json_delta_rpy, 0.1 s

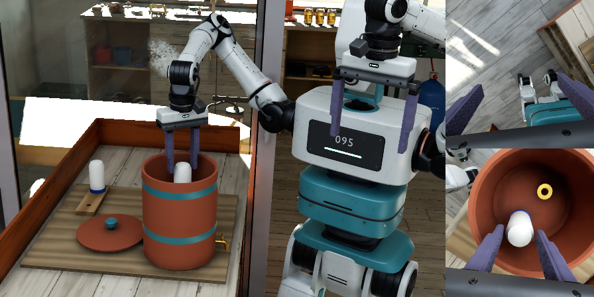R 325 -378 255, -1 0 -100, 86 -51 -1, 56. L 416 145 501, 0 0 -100, 0 -100 0, 128. Base. Camera 1486 490 945, -77 -49 -40, -55 84 3

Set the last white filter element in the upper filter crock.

{"right": {"position": {"x": -0.1, "y": -2.5, "z": 14.8}, "rotation": {"roll": 0.0, "pitch": 0.0, "yaw": 3.5}, "grip": 0.50}}
